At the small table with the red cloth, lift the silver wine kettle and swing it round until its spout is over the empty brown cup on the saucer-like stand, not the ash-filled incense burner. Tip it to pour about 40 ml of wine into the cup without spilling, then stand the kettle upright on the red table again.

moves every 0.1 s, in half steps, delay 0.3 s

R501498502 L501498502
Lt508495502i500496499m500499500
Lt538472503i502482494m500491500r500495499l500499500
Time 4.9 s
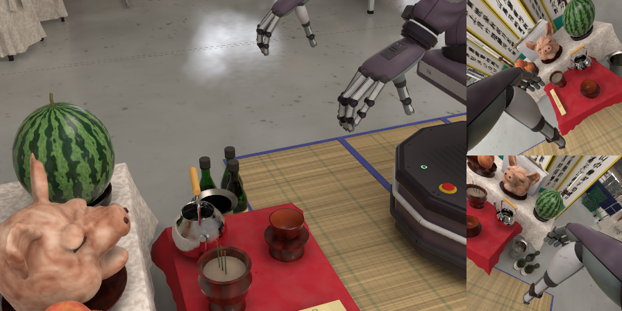C530 R532611590500600500403500475114t515476637i521609641m504609641r487610636l472611618e624512648 L563608478500600500597500525114t515524637i521391641m504391641r487390636l472389618e670512502

Lt565435490i503471487m500467495r498482496l497494496
Lt558405465i505462476m500459490r497467489l494487491
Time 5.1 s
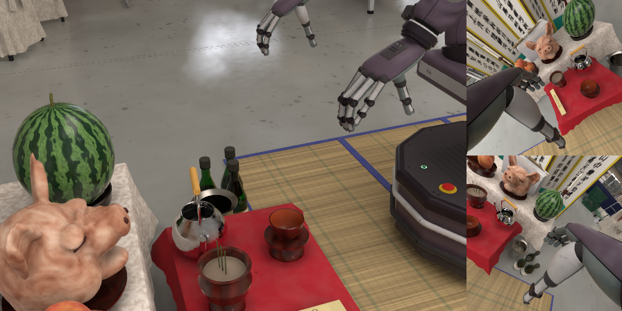C530 R532611590500600500403500475114t515476637i521609641m504609641r487610636l472611618e624512648 L563608478500600500597500525114t522521639i521387640m504390641r487390636l472389618e670512502

R502500499 Lt513396448i503476483m500456478r495461480l490479483
Lt481426458i502488490m500475483l490480481
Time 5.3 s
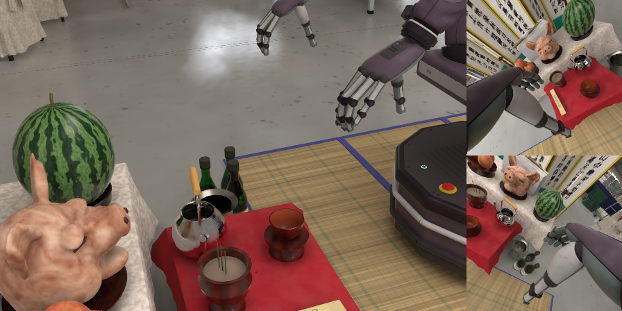C530 R532611590500600500403500475114t515476637i521609641m504609641r487610636l472611618e624512648 L562608478500600500597500525105t559493639i523371634m504375640r487382635l471389618e670512502

Lt474464480i501492492m500490491r498488490l494491491
Lt486490496i501498498m500501500r499495495l497496496
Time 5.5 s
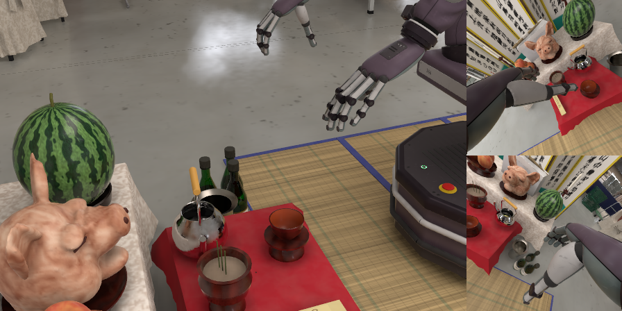C530 R532611590500600500403500475114t515476637i521609641m504609641r487610636l472611618e624512648 L562608478500600500597500525047t586404594i526348617m504337624r483348619l464374607e670512502

Lt496498499i499522512m500515511r500503502l499500500
Lt503503502i497554517m501545518r502528516l501510506
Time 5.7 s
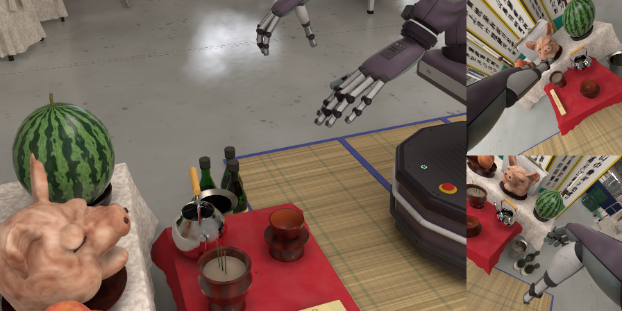C530 R532611590500600500403500475114t515476637i521609641m504609641r487610636l472611618e624512647 L562608478500600500597500525032t567385585i527343613m504333620r482342614l460370604e670512502

R501498502 Lt505505504i496564503m501565509r504554515l506536512
Lt506506504i498545491m501554497r504564502l508553502
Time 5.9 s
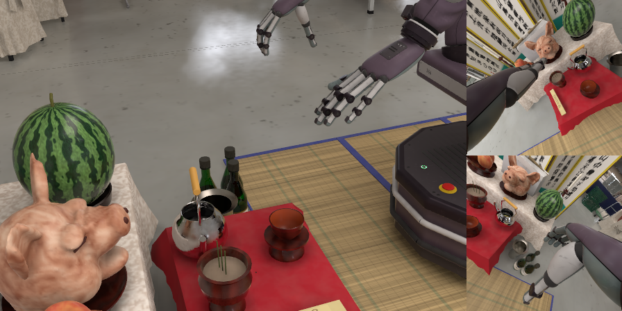C530 R532611590500600500403500475114t515476637i521609641m504609641r487610636l472611618e624512647 L562608478500600500597500525024t565384584i526351619m504339624r482342614l460369603e670512502

Li499521491m500533489r503544491l506543493
Lr501522493
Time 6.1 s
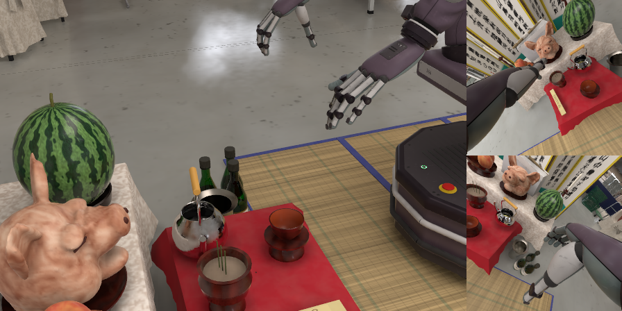C530 R532611590500600500403500475114t515476637i521609641m504609641r487610636l472611618e624512647 L563608478500600500597500525000t568387587i523399628m505383638r484375630l463387613e670512502

Lm500506497r500508497
Ll500503496
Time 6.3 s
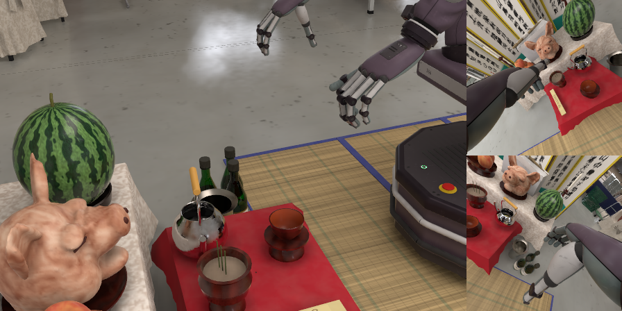C530 R532611590500600500403500475114t515476637i521609641m504609641r487610636l472611618e624512648 L563608478500600500597500525000t571391589i523419620m505413628r487417622l468427607e670512502

R501502502 L502502499
R501514502e500514500 L502512499e500514500
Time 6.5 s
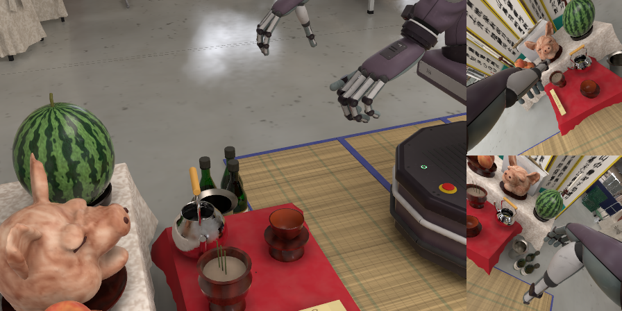C530 R532611590500600500403500475114t515476637i521609641m504609641r487610636l472611618e624512648 L562608478500600500597500525000t571391589i522420619m505416627r487421621l469430606e670512502

R501528502e500530500 L502528499e500530500
R502544499e500546500 L501544502e500546500
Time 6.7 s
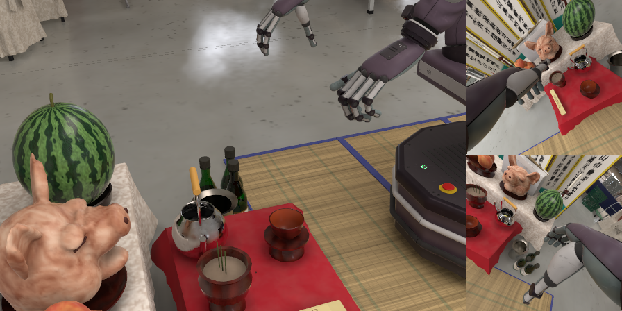C530 R532611590500600500403500475114t515476637i521609641m504609641r487610636l472611618e624512648 L562608478500600500597500525000t572391589i522420619m505416627r487422621l468432603e670512502

R502556499e497554499 L501558502e497554499
R502566499e494558499 L501566502e494556499
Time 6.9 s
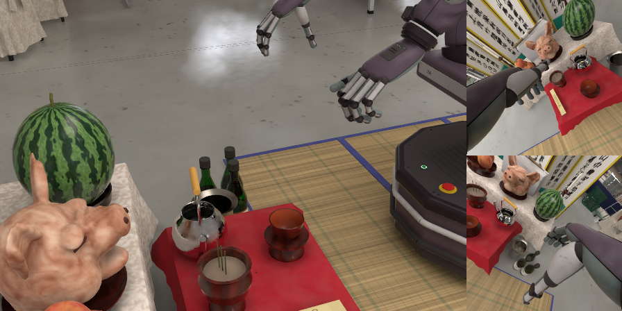C530 R532614590500600500403500475114t515476637i521609641m504609641r487610636l472611618e624514647 L563611477500600500597500525000t572391589i522420619m505416627r487422621l468432602e669514502

R501564502e494556499 L501564502e494556499
R501558502e497554499 L503556501e497554499
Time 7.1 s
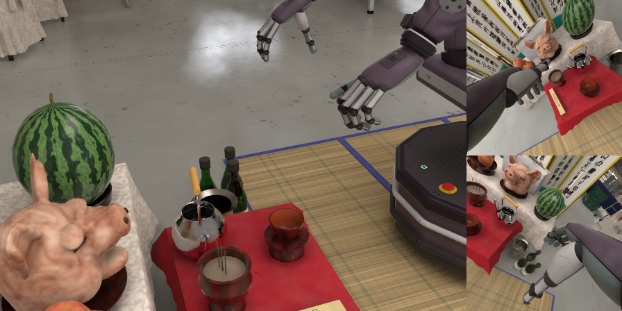C530 R532619590500600500403500475114t515476637i521609641m504609641r487610636l472611618e624519647 L563616478500600500597500525000t572391589i522420619m505416627r487422621l468432602e669518502

R501552502e500552500 L502552499e500552500
R500550500e500552500 L502550499e500552500
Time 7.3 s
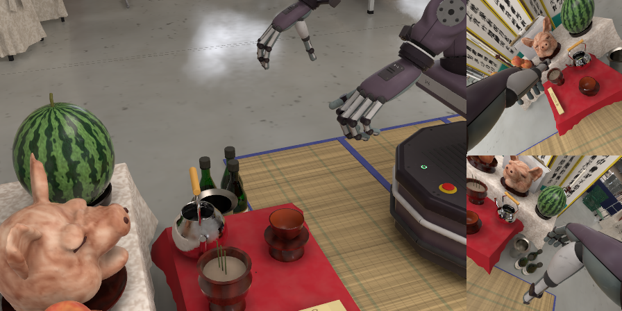C530 R532625590500600500403500475114t515476637i521609641m504609641r487610636l472611618e623524647 L562622478500600500597500525000t572391589i522420619m505416627r487422621l468432602e669523501

R500550500e500552500 L500550500e500552500
R500548500e500552500 L501548502e500552500
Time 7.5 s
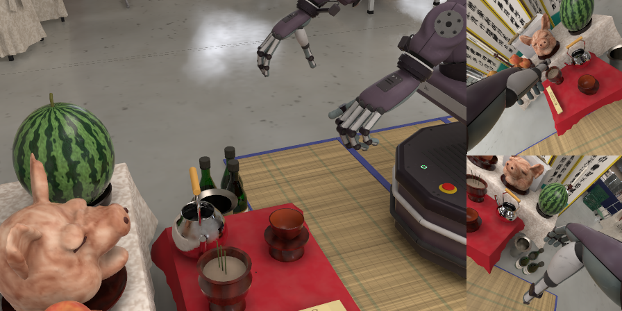C530 R532630590500600500403500475114t515476637i521609641m504609641r487610636l472611618e623528647 L563626478500600500597500525000t572391589i522420619m505416627r487422621l468432602e669527501

R503550501e500552500 L501548502e500552500
R503550501e500552500 L501550502e500552500
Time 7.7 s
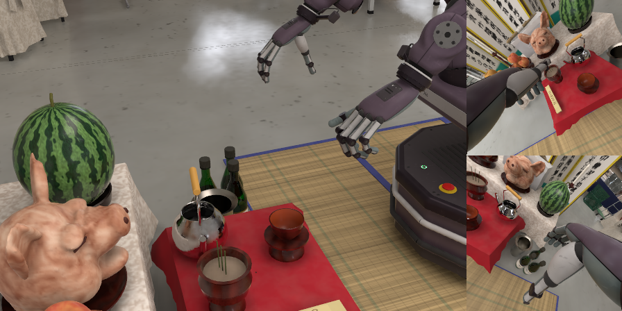C530 R532633590500600500403500475114t515476637i521609641m504609641r487610636l472611618e623532647 L563630477500600500597500525000t572391589i522420619m505416627r487422621l468432602e669532501

R501550502e500552500 L500550500e500552500
R501546502e503552501 L500546500e503552501
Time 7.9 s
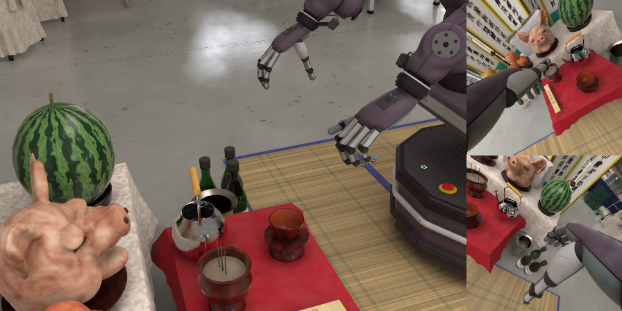C530 R532638590500600500403500475114t515476637i521609641m504609641r487610636l472611618e623537647 L563635478500600500597500525000t572391589i522420619m505416627r487422621l468432602e669536502

R500536500e506548501 L502536499e506548501
Re506532501 Le506532501
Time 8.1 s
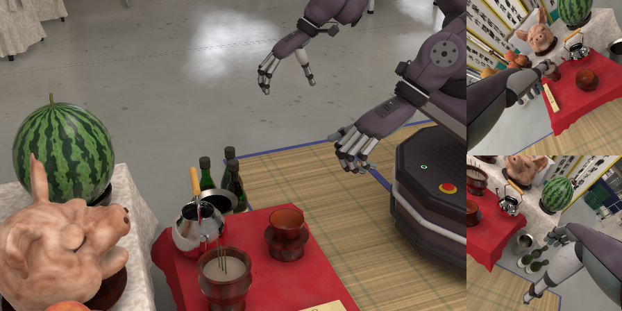C530 R532643590500600500403500475114t515476637i521609641m504609641r487610636l472611618e623541647 L562639478500600500597500525000t572391589i522420619m505416627r487422621l468432602e669541501

hold
L501500502
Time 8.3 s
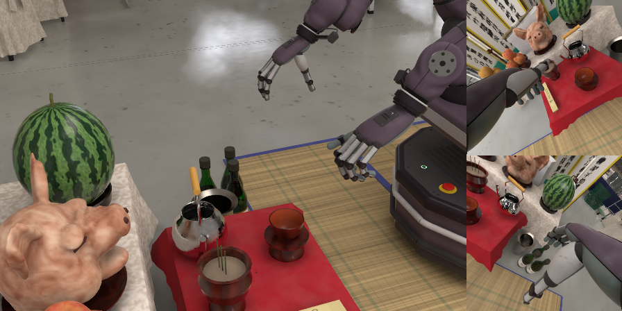C530 R532645590500600500403500475114t515476637i521609641m504609641r487610636l472611618e623546647 L562642478500600500597500525000t572391589i522420619m505416627r487422621l468432602e669545502

hold
hold
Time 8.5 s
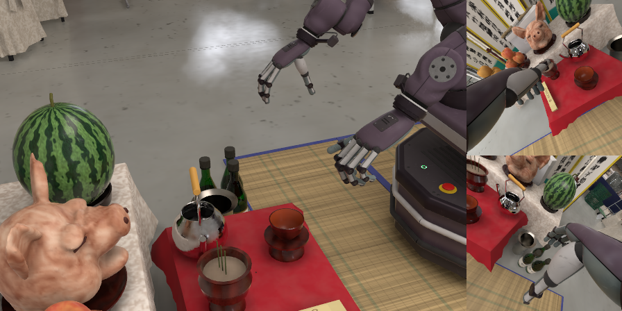C530 R532646590500600500403500475114t515476637i521609641m504609641r487610636l472611618e624547648 L563643478500600500597500525000t572391589i522420619m505416627r487422621l468432602e670547502

L485502507499502503500
L469504515501502506500
L440508526502504511500
L420510534502506515500
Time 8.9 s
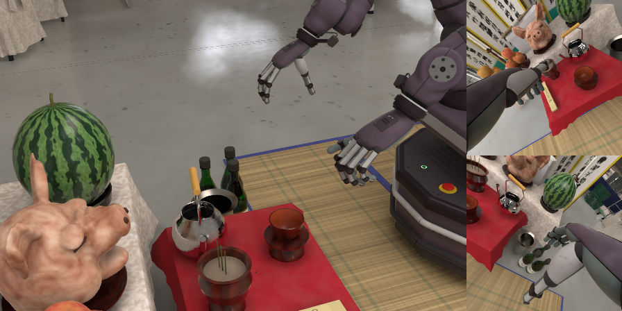C530 R532646590500600500403500475114t515476637i521609641m504609641r487610636l472611618e624547647 L563643478500600500597500525000t572391589i522420619m505416627r487422621l468432602e669547502

R501500502 L400512544503508519500
L389516549502510522500
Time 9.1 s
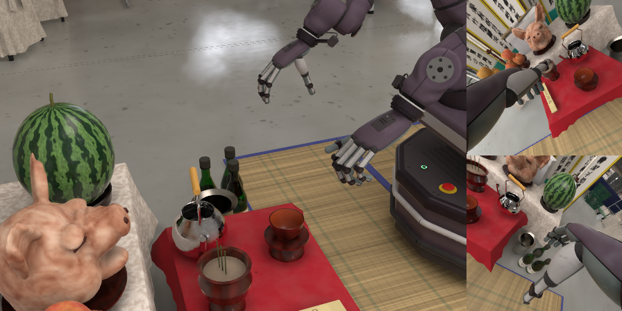C530 R532646590500600500403500475114t515476637i521609641m504609641r487610636l472611618e624547647 L559643479498600501597501525000t572391589i522420619m505416627r487422621l468432602e666548502

L385518551502510522500
L385516551502510522500
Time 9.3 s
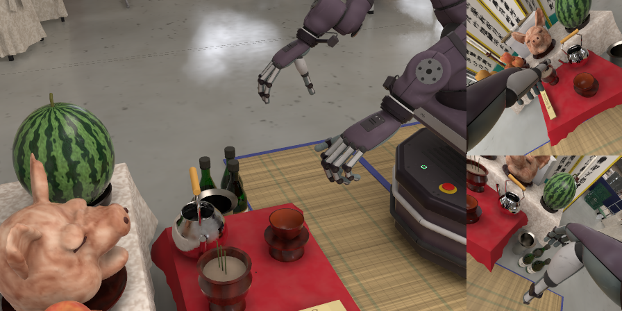C530 R532646590500600500403500475114t515476637i521609641m504609641r487610636l472611618e624547647 L552644482494600501597506523000t572391589i522420619m505416627r487422621l468432602e661549502

L384510549502510522500
L380508549502510522500
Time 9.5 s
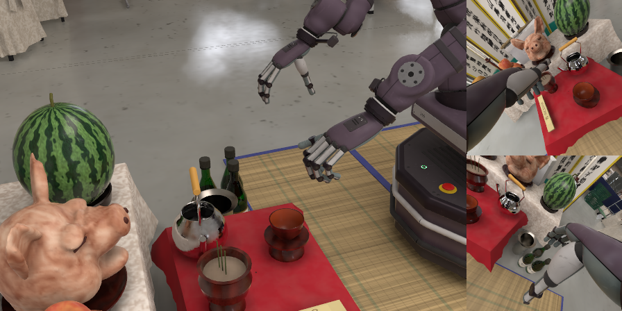C530 R532646590500600500403500475114t515476637i521609641m504609641r487610636l472611618e624547648 L539647487487599503597513520000t572391589i522420619m505416627r487422621l468432602e652551506

L378510550503510524500
L378514550503510524500
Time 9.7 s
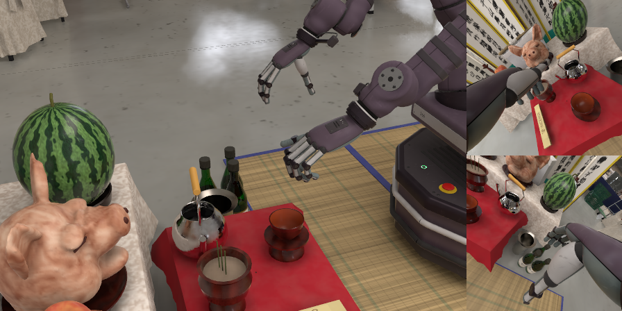C530 R532646590500600500403500475114t515476637i521609641m504609641r487610636l472611618e624547648 L532648491483598504597516518000t572391589i522420619m505416627r487422621l468432602e643553514

L378516550502510525500
L380516549502510525500
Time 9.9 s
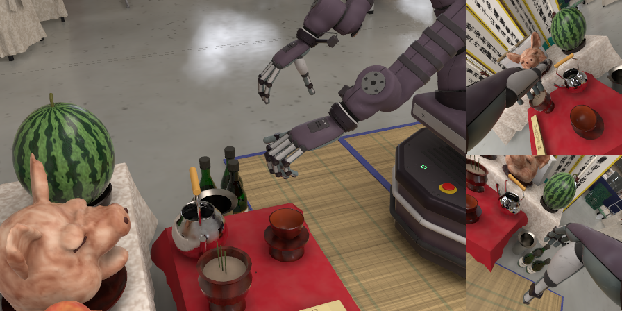C530 R532646590500600500403500475114t515476637i521609641m504609641r487610636l472611618e624547648 L519649496475597506596524514000t572391589i522420619m505416627r487422621l468432602e635557519

L379518552502510525500
L380518549503510524500
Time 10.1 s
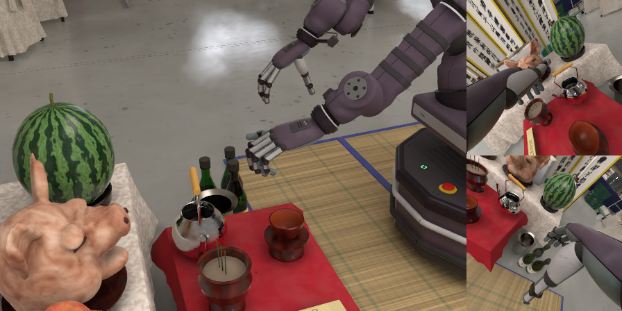C530 R532646590500600500403500475114t515476637i521609641m504609641r487610636l472611618e624547648 L511650499471595507595528512000t572391589i522420619m505416627r487422621l468432602e627562523

L386518548502510522500
L394516543504508521500
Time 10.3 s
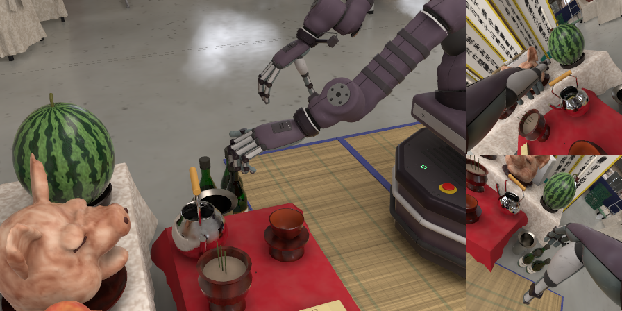C530 R532646590500600500403500475114t515476637i521609641m504609641r487610636l472611618e624547648 L500651503465593509593535509000t572391589i522420619m505416627r487422621l468432602e621569526

L414512535503506519500
L434510527502504515500
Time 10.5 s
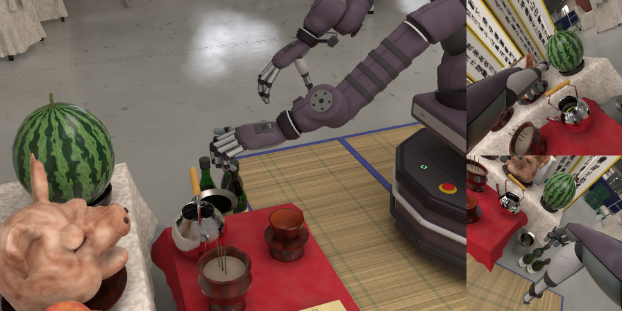C530 R532646590500600500403500475114t515476637i521609641m504609641r487610636l472611618e624547648 L487653509458590511591542506000t572391589i522420619m505416627r487422621l468432602e615576528

L461506513
hold
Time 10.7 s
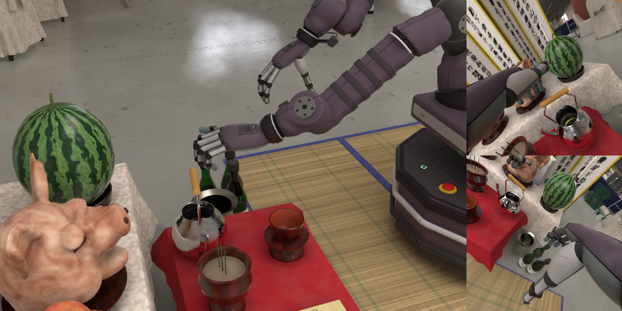C530 R532646590500600500403500475114t515476637i521609641m504609641r487610636l472611618e624547648 L479655513454588513589546504000t572391589i522420619m505416627r487422621l468432602e610584528

L494498501
hold
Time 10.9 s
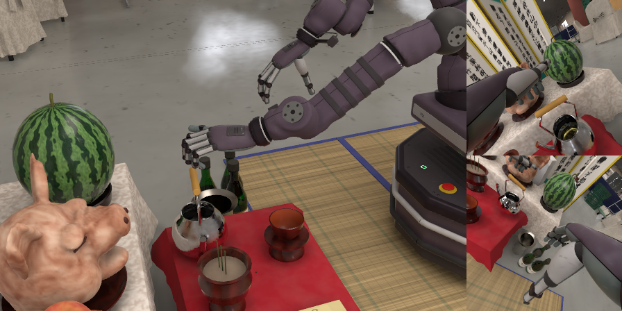C530 R532646590500600500403500475114t515476637i521609641m504609641r487610636l472611618e624547648 L475655514451586513587549504000t572391589i522420619m505416627r487422621l468432602e608588529

hold
L502498499
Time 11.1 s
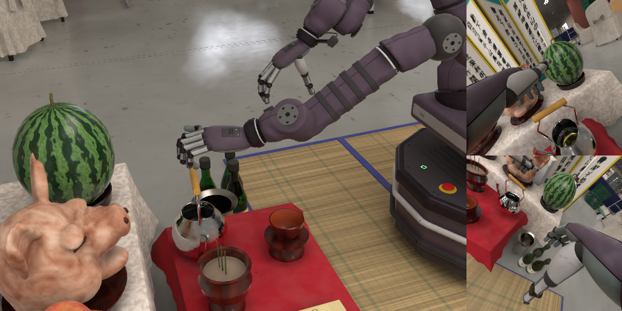C530 R532646590500600500403500475114t515476637i521609641m504609641r487610636l472611618e624547648 L474655514450586514587550504000t572391589i522420619m505416627r487422621l468432602e607589529

hold
hold
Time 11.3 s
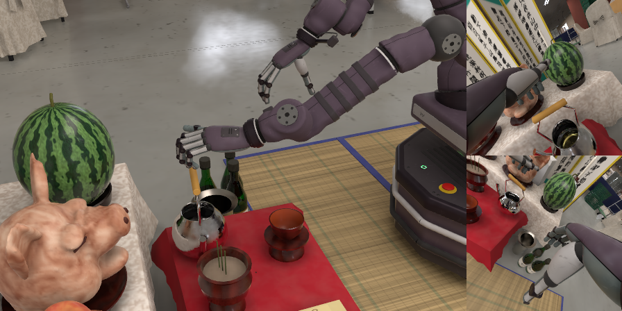C530 R532646590500600500403500475114t515476637i521609641m504609641r487610636l472611618e624547648 L474655515450586514587550504000t572391589i522420619m505416627r487422621l468432602e607589529

L502496499
hold
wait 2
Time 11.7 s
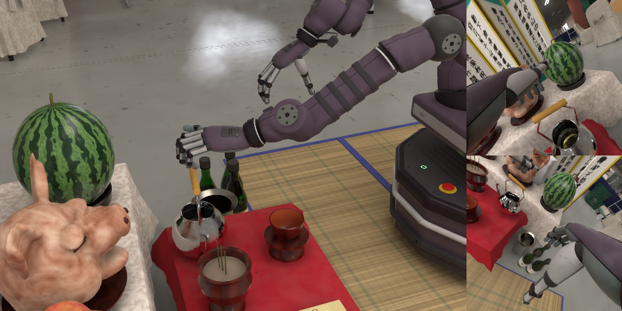C530 R532646590500600500403500475114t515476637i521609641m504609641r487610636l472611618e624547648 L474655514450586513587550504000t572391589i522420619m505416627r487422621l468432602e607589529

L494512501e492518505
L486526504e484534505
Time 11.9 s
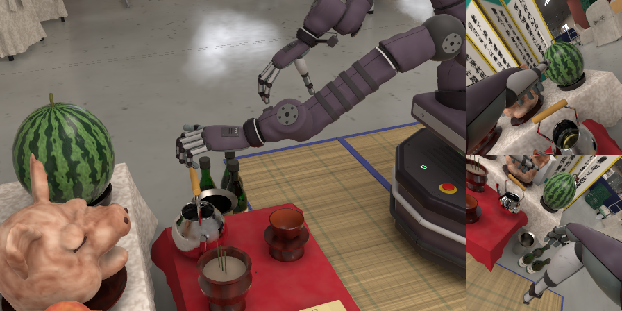C530 R532646590500600500403500475114t515476637i521609641m504609641r487610636l472611618e624547648 L474655514450586513587550504000t572391589i522420619m505416627r487422621l468432602e607589529

L476546510500502500500e479556504
L467556511
L465564512
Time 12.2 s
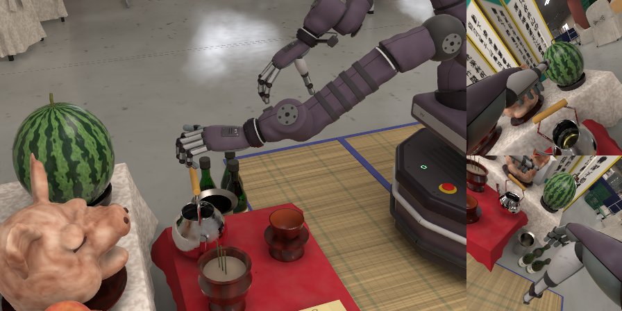C530 R532646590500600500403500475114t515476637i521609641m504609641r487610636l472611618e624547648 L473657515450586514587550504000t572391589i522420619m505416627r487422621l468432602e606591529

L467564511
L473562510
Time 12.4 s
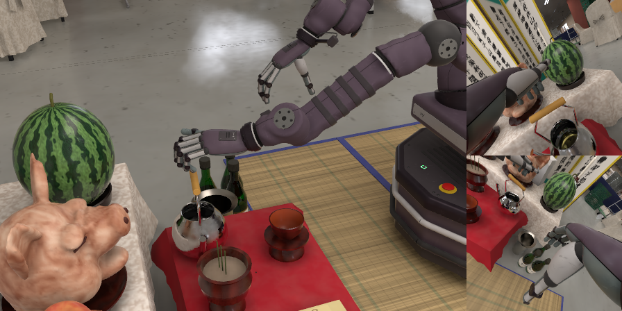C530 R532646590500600500403500475114t515476637i521609641m504609641r487610636l472611618e624547648 L470661516451586514587549503000t572391589i522420619m505416627r487422621l468432602e604597529

L479558511
L484552508
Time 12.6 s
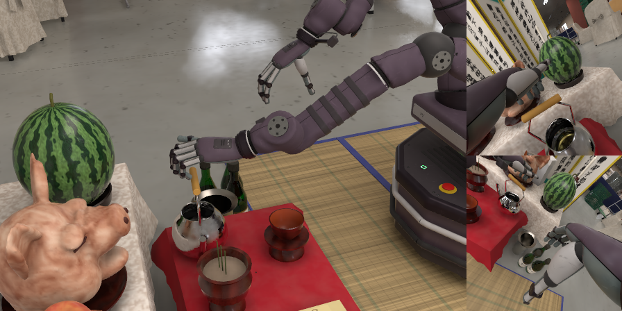C530 R532646590500600500403500475114t515476637i521609641m504609641r487610636l472611618e624547648 L468666516451586514587549503000t572391589i522420619m505416627r487422621l468432602e602604529

L488542507
L493528504
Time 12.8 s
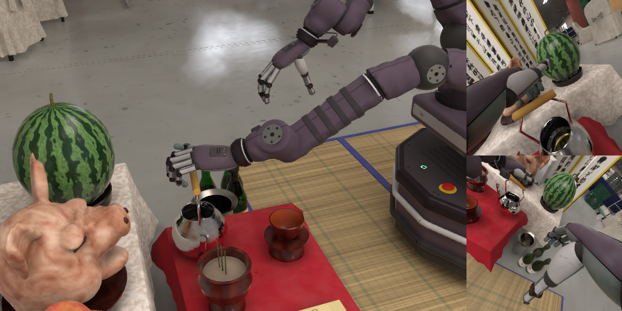C530 R532646590500600500403500475114t515476637i521609641m504609641r487610636l472611618e624547648 L465672518451586514587549503000t572391589i522420619m505416627r487422621l468432602e601610528

hold
hold
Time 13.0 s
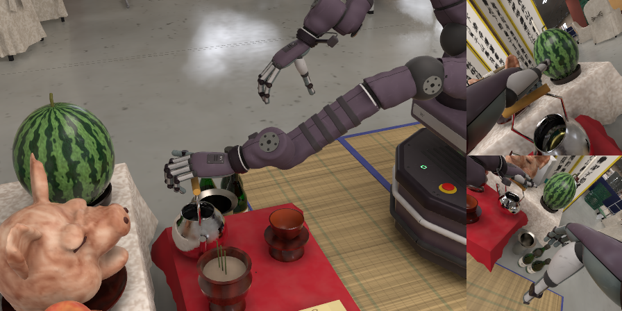C530 R532646590500600500403500475114t515476637i521609641m504609641r487610636l472611618e624547648 L464677518451586514587549503000t572391589i522420619m505416627r487422621l468432602e600615528

hold
hold
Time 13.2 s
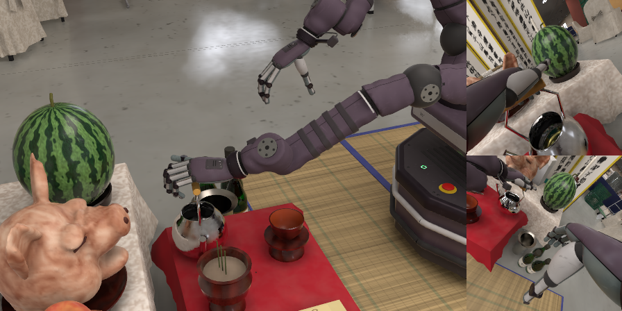C530 R532646590500600500403500475114t515476637i521609641m504609641r487610636l472611618e624547648 L463678518451586514587550503000t572391589i522420619m505416627r487422621l468432602e600617528

Li499516490m500518490r501517490l502513492
hold
